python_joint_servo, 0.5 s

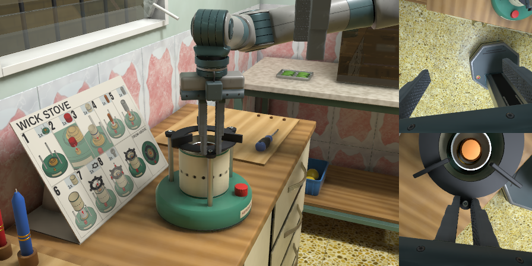R joints 77 2 -76 84 75 -102 159, 592 95 1051, 0 0 -100, -99 -17 0, 19. L joints 122 55 -88 122 -59 103 -108, 435 274 1318, 0 0 -100, 0 -100 0, 128. Torso joints 826. Base. Camera 563 993 1455, 6 -92 -38, -100 -6 0
right.servo_j([1.343, 0.041, -1.325, 1.469, 1.309, -1.774, 2.774])
right.gripper.move(0.019)
left.servo_j([2.133, 0.957, -1.541, 2.138, -1.027, 1.797, -1.892])
left.gripper.move(0.128)
torso.move(0.826)
base.move(0.000, 0.000, 0.000)

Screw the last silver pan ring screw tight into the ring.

right.servo_j([1.396, 0.057, -1.408, 1.466, 1.377, -1.698, 1.527])
right.gripper.move(0.020)
left.servo_j([2.130, 0.955, -1.542, 2.135, -1.029, 1.796, -1.894])
